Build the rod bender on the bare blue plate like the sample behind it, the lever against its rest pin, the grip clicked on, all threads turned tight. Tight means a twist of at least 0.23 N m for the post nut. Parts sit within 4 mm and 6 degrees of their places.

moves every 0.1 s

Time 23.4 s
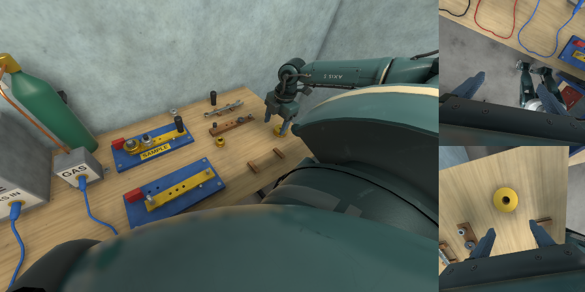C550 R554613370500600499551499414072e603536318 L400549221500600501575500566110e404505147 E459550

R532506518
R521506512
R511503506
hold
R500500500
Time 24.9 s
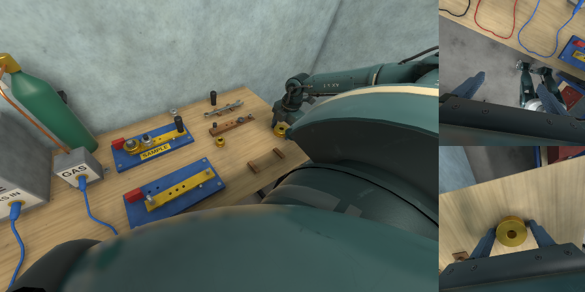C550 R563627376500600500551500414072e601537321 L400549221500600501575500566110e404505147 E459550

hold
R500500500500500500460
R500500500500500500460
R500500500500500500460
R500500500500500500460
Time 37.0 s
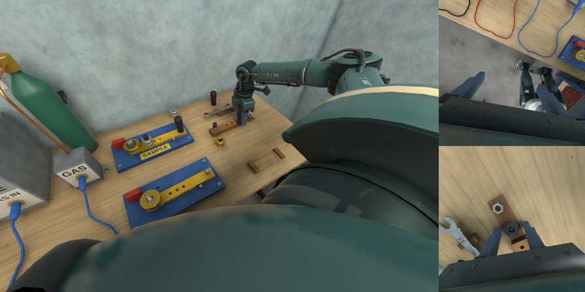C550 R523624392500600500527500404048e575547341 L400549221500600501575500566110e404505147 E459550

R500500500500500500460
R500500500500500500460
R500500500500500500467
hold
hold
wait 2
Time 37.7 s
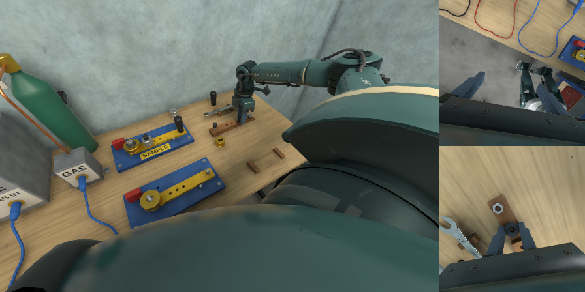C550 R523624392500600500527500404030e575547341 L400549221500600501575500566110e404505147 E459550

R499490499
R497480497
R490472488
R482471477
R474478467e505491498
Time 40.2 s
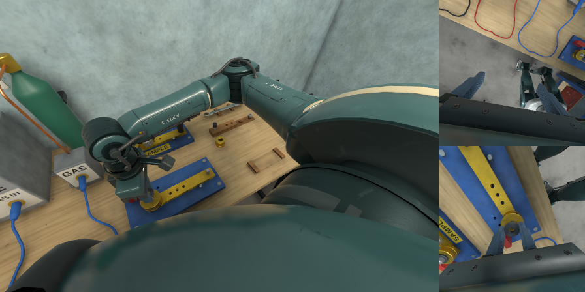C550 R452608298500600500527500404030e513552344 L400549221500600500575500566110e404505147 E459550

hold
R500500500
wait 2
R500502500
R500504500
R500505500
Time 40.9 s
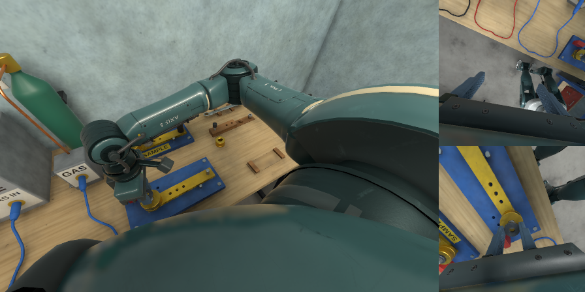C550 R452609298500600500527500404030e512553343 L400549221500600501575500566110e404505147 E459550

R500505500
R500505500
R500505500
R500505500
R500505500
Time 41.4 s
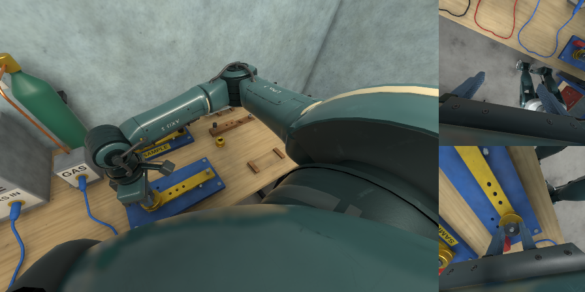C550 R452611298500600500527500404030e512554343 L400549221500600501575500566110e404505147 E459550

R500505500
R500505500
R500505500
R500504500
R500503500
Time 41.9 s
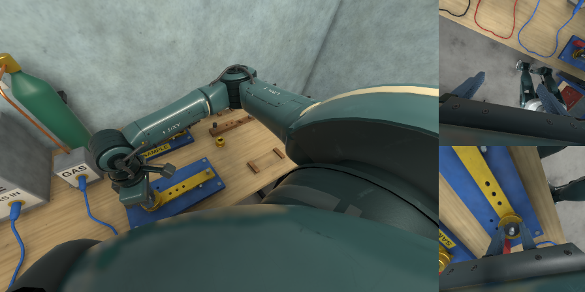C550 R451614298500600500527500404030e512555343 L400549221500600501575500566110e404505147 E459550

hold
hold
R500500500
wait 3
R500500500500500500513
hold
hold
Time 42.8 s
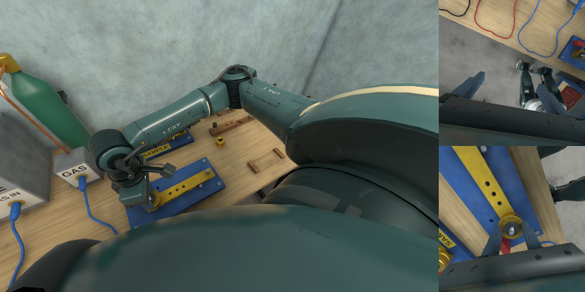C550 R451614297500600500527500404043e512555343 L400549221500600501575500566110e404505147 E459550

hold
hold
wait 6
R501490502500499500500
R504479505500497500490
R514475516500490500500
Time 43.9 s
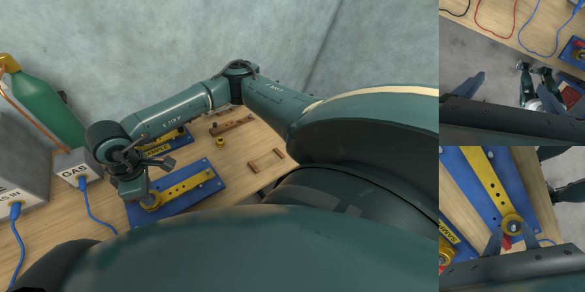C550 R453608299500600500531500405034e513553344 L400549221500600501575500566110e404505147 E459550

R523478528500483500500
R530487537500480500500
R534497540500479500500
R535503541500478500500
R534505541500478500500
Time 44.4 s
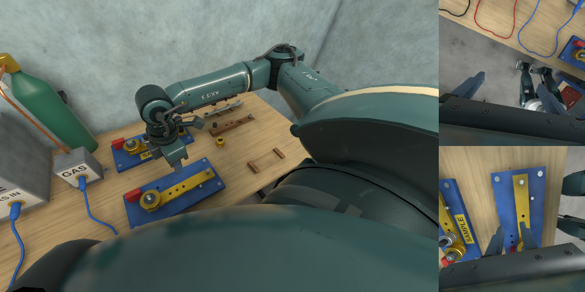C550 R470605320499600500565500424033e537547350 L400549221500600501575500566110e404505147 E459550

R534505541500479499500
R535505542500478499500
R535506541500478500500
R535506541500478500500
R534505541500478500500
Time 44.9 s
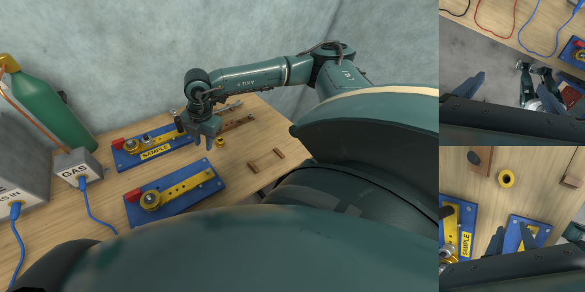C550 R489608342499600499589500455033e562545347 L400549221500600501575500566110e404505147 E459550

R534505542501478499500
R534505541501479499500
R534505541500479500500
R535506541500478500500
R534506541500478500500e516495492
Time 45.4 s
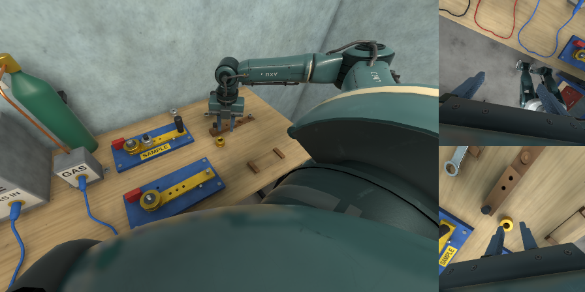C550 R507611365500600499600500493033e577543341 L400549221500600501575500566110e404505147 E459550

R534505541501478500500e511496494
R534505541501478500500e509497495
R535505541500478499500
R534505541500478499500
R533506539500479500500
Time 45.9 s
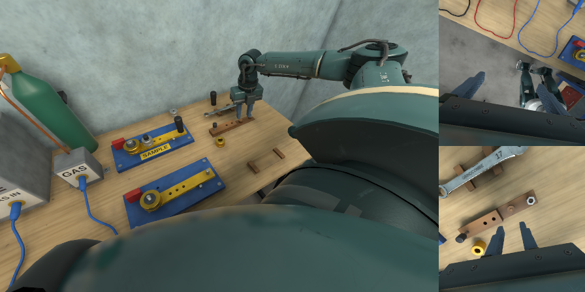C550 R525614387500600499594500533033e580542339 L400549221500600501575500566110e404505147 E459550

R531506537501480500500
R524507529501485500500
R516507520501490499500
R508504510
R502501502500498500500
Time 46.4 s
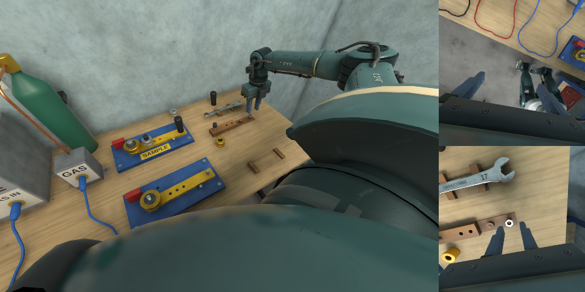C550 R535616399500600500586500551033e578543340 L400549221500600501575500566110e404505147 E459550

hold
R500500500
hold
R499501500
R497505499
R496510499
R496513500
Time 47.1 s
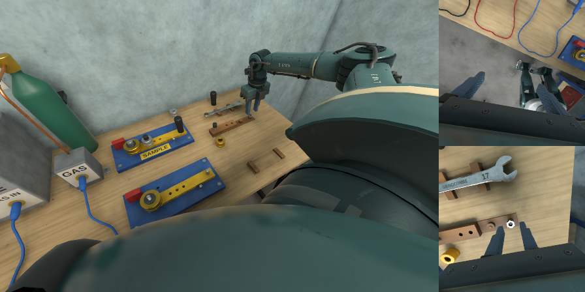C550 R534619399500600500586500551033e577544340 L400549221500600501575500566110e404505147 E459550

R498513500500501500500
R499512500
R500509500
R500504500
hold
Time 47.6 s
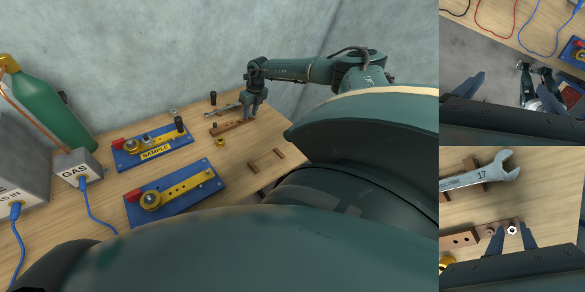C550 R533624399500600499586500551033e576546341 L400549221500600500575500566110e404505147 E459550

R500500500
R500500500501500500467
hold
hold
hold
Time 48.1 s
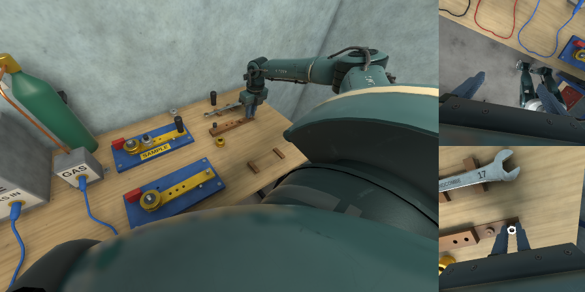C550 R533624399500600500586500551017e576546341 L400549221500600501575500566110e404505147 E459550

hold
hold
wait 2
R499491499
R497482496
R489477487499498500500
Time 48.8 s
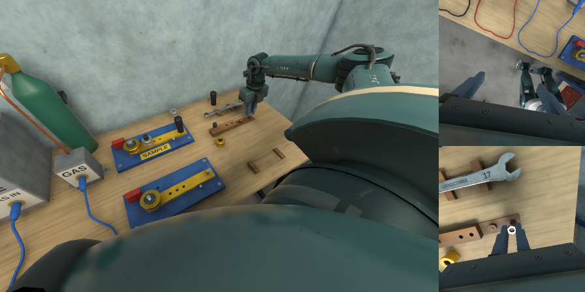C550 R532619397500600500586500551016e577545340 L400549221500600501575500566110e404505147 E459550

R479477475499496500500
R471483466500495500500
R467489461500494500500
R467495459499494500500e499497501
R466497459499494500500e494497504
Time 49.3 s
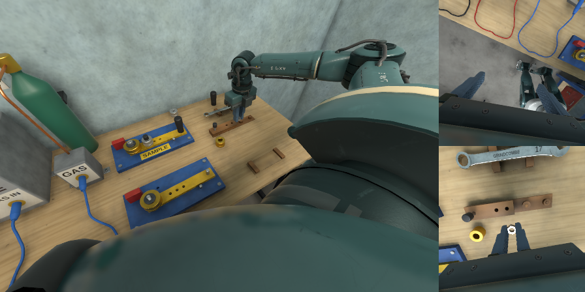C550 R516612377500600500580500560016e580542339 L400549221500600500575500566110e404505147 E459550

R465497459500494500500
R465497458500494500500
R465497458499494501500
R466498459499495501500
R466498458499495500500
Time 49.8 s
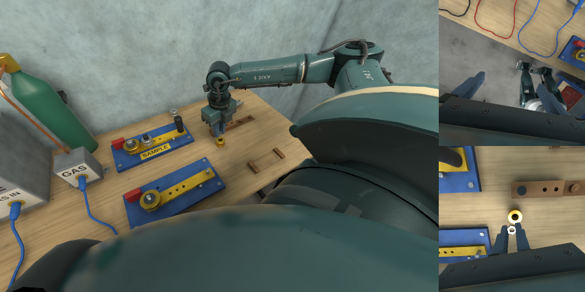C550 R498610355500600500574500568016e573543343 L400549221500600500575500566110e404505147 E459550

R466497459500494500500
R465497459500494500500e469503511
R465497458500494500500e463501511
R465497458500494500500
R466497459499494501500
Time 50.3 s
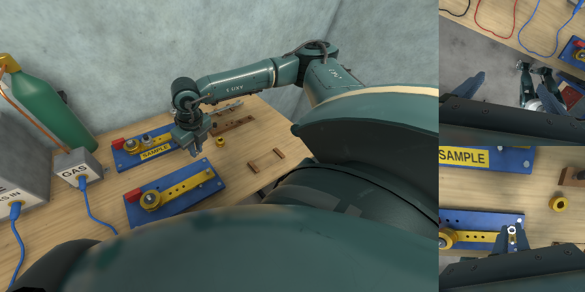C550 R479609332500600501565499576016e554545349 L400549221500600500575500566110e404505147 E459550

R466497459499494501500
R466498458500495500500
R465497458500495500500
R466497459500494500500
R467498460500494500500
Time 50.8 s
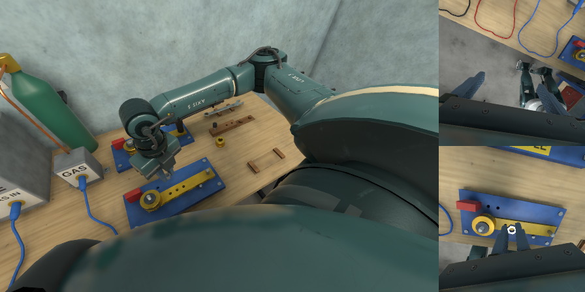C550 R461607309500600501557499582016e528548349 L400549221500600500575500566110e404505147 E459550

R469499462500495501500
R476501471499496501500
R484503480499497500500
R492502490
R497501497
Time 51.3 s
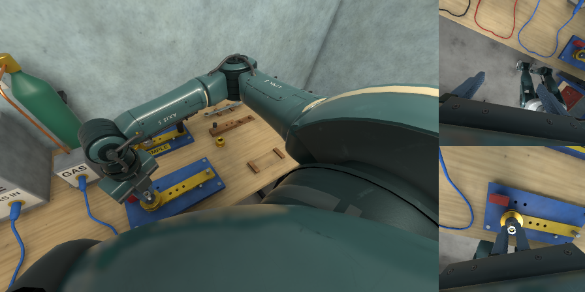C550 R451608298500600500552500585016e511550344 L400549221500600500575500566110e404505147 E459550

hold
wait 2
R500502500
R500505500500500501500
R499506500
R500505501
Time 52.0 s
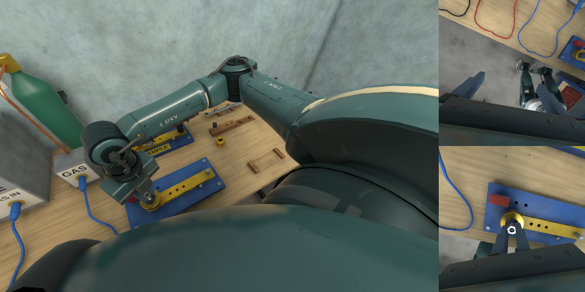C550 R451609298499600500552500585016e511551343 L400549221500600501575500566110e404505147 E459550

R500505500
R500506500
R500505500
R500500500
hold
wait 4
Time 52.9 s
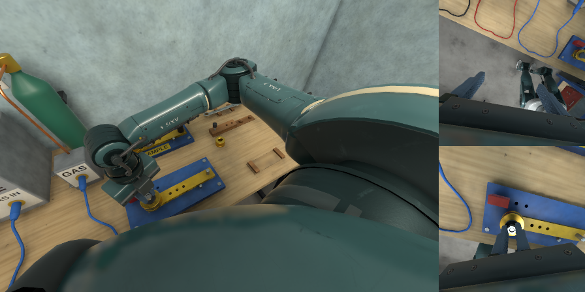C550 R451611298499600500552500585016e512552343 L400549221500600501575500566110e404505147 E459550

R500500500500521500506
R500500500500543500500
R500500500500551500500
R500500500500551500500
R500500500500552500500
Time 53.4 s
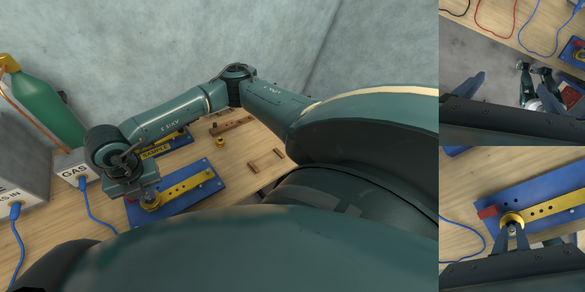C550 R451611298500600500595500532016e512555343 L400549221500600501575500566110e404505147 E459550

R500500500499552500500
R500500500499552500500
R499500500500551500500
R499500500500551500500
R499500500500551500500
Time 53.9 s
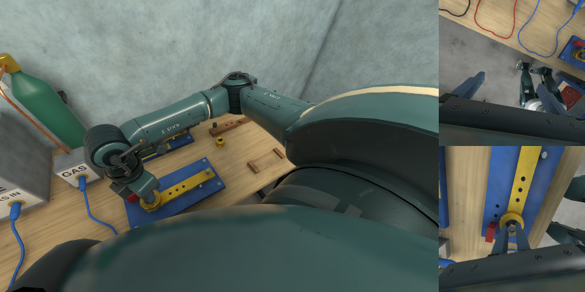C550 R451611298500600500580500440016e513559342 L400549221500600501575500566110e404505147 E459550

R499500500500551500500
R499500500500552501500
R499500500500552501500
R499500500500552500500
R499501500500552500500
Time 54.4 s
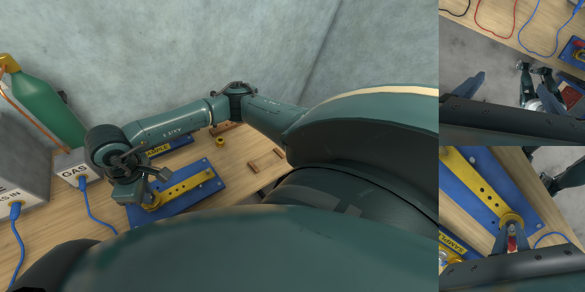C550 R451611298500600500497500400016e513565340 L400549221500600501575500566110e404505147 E459550

R499501500500552501500
R499501500500552501500
R499501500500551500500e500501500
R499501501500551500500
R499501501500551501500e501503499
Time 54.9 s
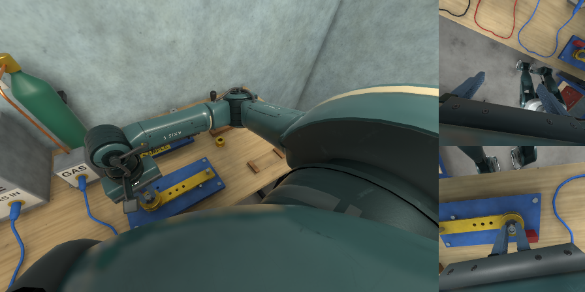C550 R451611298499600500416499446016e514568339 L400549221500600501575500566110e404505147 E459550

R499501501500552500500e500498501
R499501501500552500500
R499501501500552500500
R500501501500548500500
R500501501500530500500
